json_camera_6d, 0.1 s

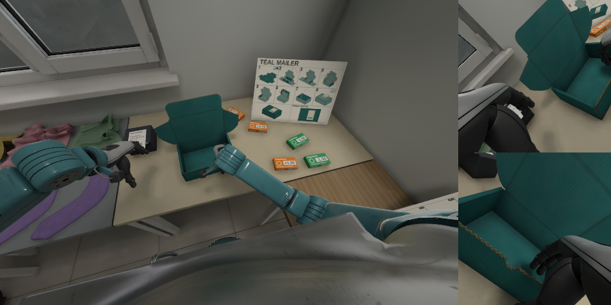R -35 48 641, 0 56 83, -22 -81 55, 57, tips 15 10 124, 21 82 126, 4 82 125. L -287 45 487, 5 56 83, 2 83 -56, 96, tips 16 12 123, 21 -106 124, 4 -106 125. Base. Head -13 56. Camera 616, 0 -56 -83
{"right": {"position": [-0.035, 0.048, 0.641], "rotation": [-0.975, 0.181, -0.126, -0.221, -0.808, 0.547], "gripper": 0.057, "thumb": [0.015, 0.010, 0.124], "index": [0.021, 0.082, 0.126], "middle": [0.004, 0.082, 0.125]}, "left": {"position": [-0.287, 0.045, 0.487], "rotation": [0.999, -0.041, -0.033, 0.015, 0.827, -0.563], "gripper": 0.096, "thumb": [0.016, 0.012, 0.123], "index": [0.021, -0.106, 0.124], "middle": [0.004, -0.106, 0.125]}, "base": [0.000, 0.000, 0.000], "head": [-0.220, 0.971]}

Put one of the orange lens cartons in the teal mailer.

{"right": {"position": [-0.035, 0.048, 0.641], "rotation": [-0.975, 0.181, -0.126, -0.221, -0.808, 0.547], "gripper": 0.060, "thumb": [0.015, 0.008, 0.124], "index": [0.021, 0.085, 0.126], "middle": [0.004, 0.085, 0.125]}, "left": {"position": [-0.287, 0.045, 0.487], "rotation": [0.999, -0.041, -0.033, 0.015, 0.827, -0.563], "gripper": 0.096, "thumb": [0.015, 0.012, 0.123], "index": [0.021, -0.106, 0.124], "middle": [0.004, -0.106, 0.125]}, "base": [0.000, 0.000, 0.000], "head": [-0.221, 0.971]}
